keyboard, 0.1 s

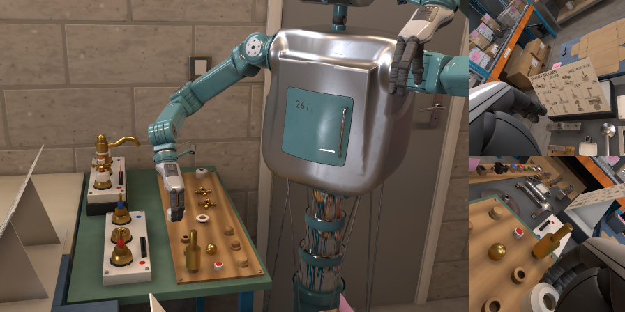R -142 603 1212, 0 100 0, 28 0 -96, 36, tips 15 21 124, 21 72 125, 4 72 125. L 316 165 875, 0 100 0, 61 0 80, 96, tips 15 12 123, 21 -106 124, 4 -106 125. Base. Camera 696, 1 34 94, 100 -3 0

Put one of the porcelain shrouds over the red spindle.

R> a17 r7 s19 e2 x15
